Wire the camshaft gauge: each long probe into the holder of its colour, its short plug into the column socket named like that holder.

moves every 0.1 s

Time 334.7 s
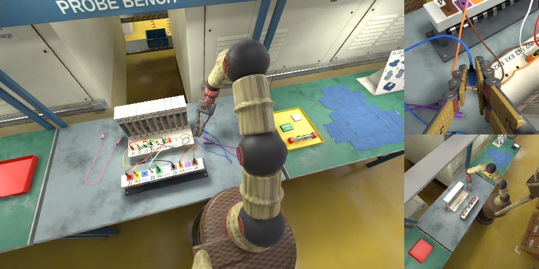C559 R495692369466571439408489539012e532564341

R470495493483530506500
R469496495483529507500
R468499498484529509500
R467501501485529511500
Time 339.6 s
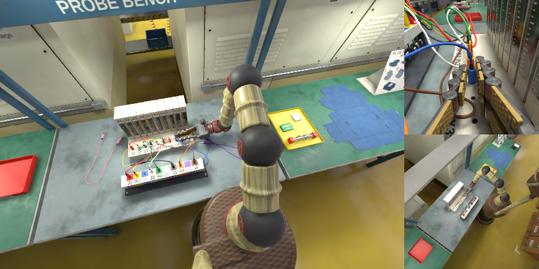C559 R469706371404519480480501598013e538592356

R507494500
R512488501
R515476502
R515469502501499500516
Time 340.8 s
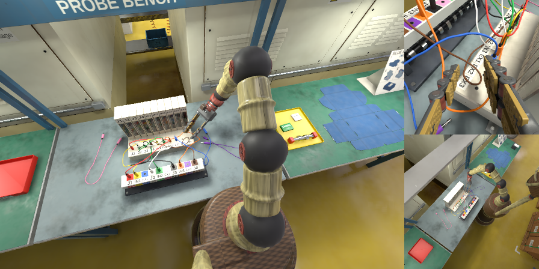C559 R487696372441560446427488567039e537572347

R527505508520471492500
R527506510520471494500
R526507512520470496500
R525507513519469498500
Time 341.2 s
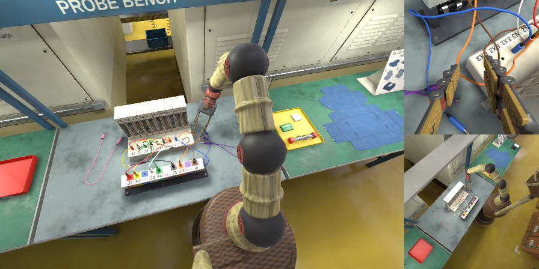C559 R498699377468578447406481529039e533568344

R523506515518469499500
R522506517517468500500
R519505518516468501500
R518506518515467503500
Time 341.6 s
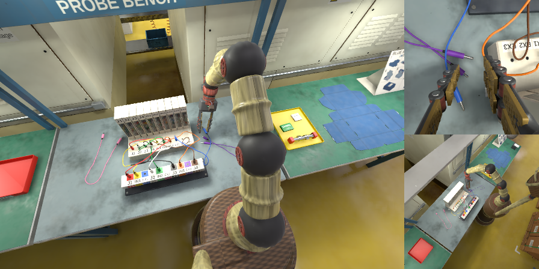C559 R506702384488589456404478482039e530566342

R516505519514467504500
R515505518513467504500
R512504518512467504500
R511504517511467505500
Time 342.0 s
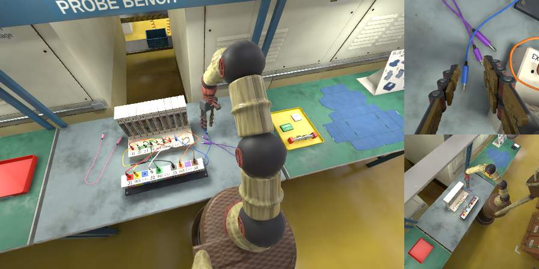C559 R511705392499595470425479437039e529564340

R509503517510467505500
R509503516509467505500
R506503515509466506500
R506503514508466507500
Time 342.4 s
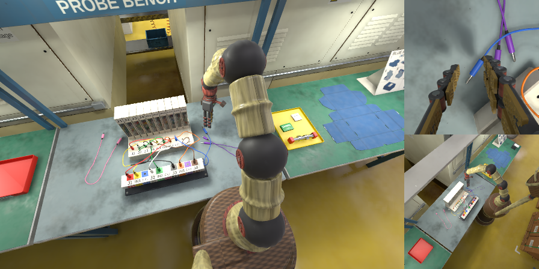C559 R514707399502598482464484408039e529563339

R505502512506466507500
R504502511505466507500
R502503510504466507500
R501503508504466507500
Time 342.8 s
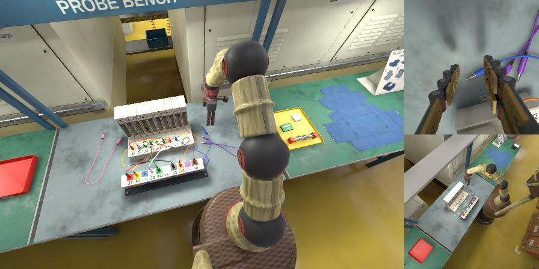C559 R515708403499599488505488401039e530563339

R501504506502466507500
R502504504501466507500
R502504502499469506500
R501504501499472505500
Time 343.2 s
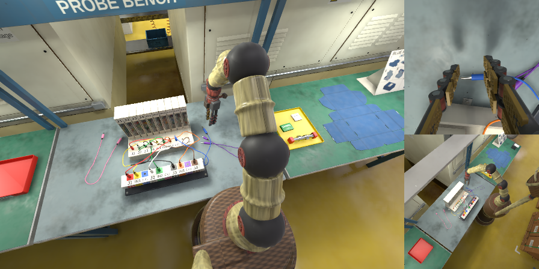C559 R515711405495599488554492416039e532566341

R500502500499478503500
R500501499499485502500
R500500498499492501500
hold
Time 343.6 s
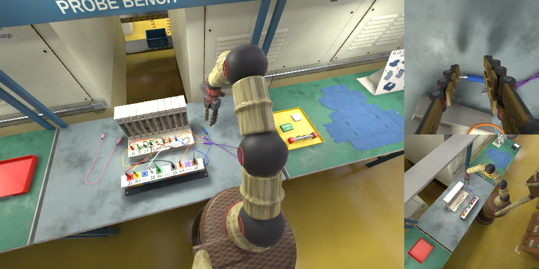C559 R515712405495599485569493428039e532568343

hold
hold
hold
R502496500501510499500
R503494500502520498500
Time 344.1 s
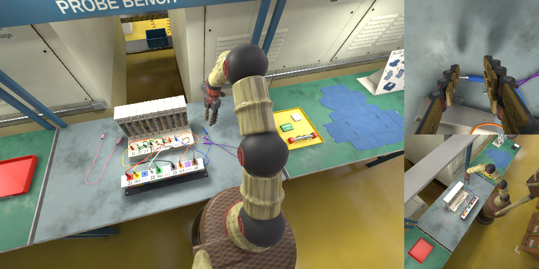C559 R516711405495599487563493423039e532567342

R505493501503528497500
R508493501502532497500
R511493503502534497500
R514493504501535497500
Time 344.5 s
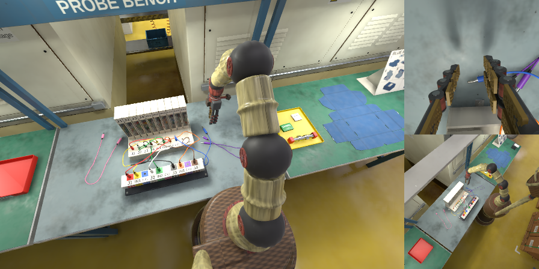C559 R519709407494600492523494403039e534564340

R517494504501535497500
R520493505501535497500
R522493505501535497500
R524494505500535497500
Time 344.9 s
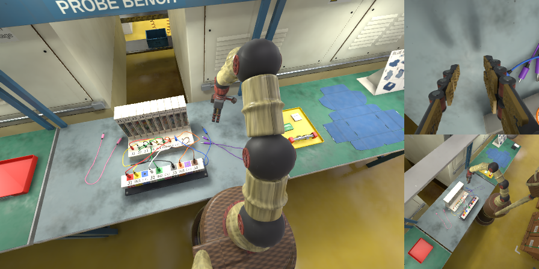C559 R526707409495600496474495404039e537562339

R526495505500534498500
R527495506500534498500
R529494506500535499500
R530494506500535499500
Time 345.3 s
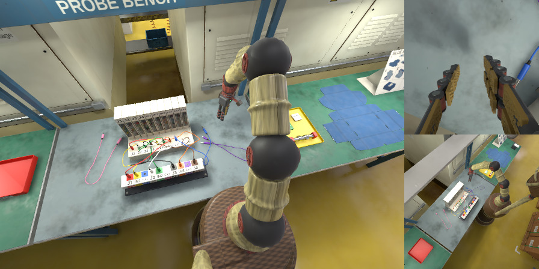C559 R537705411496600497431495427039e543562339

R532495506500535499500
R533495506500535499500
R533495505501535499500
R534495505501535499500
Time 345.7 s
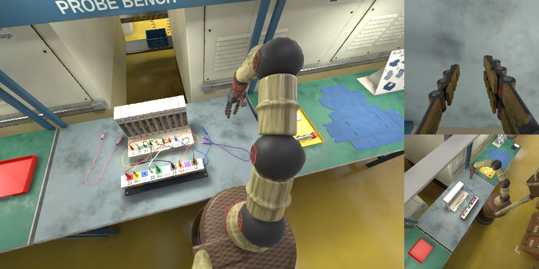C559 R550704414496600500405496469039e549562339

R535495505501535499500
R535495505501535500500
R535495504501534500500
R535495504501534499500
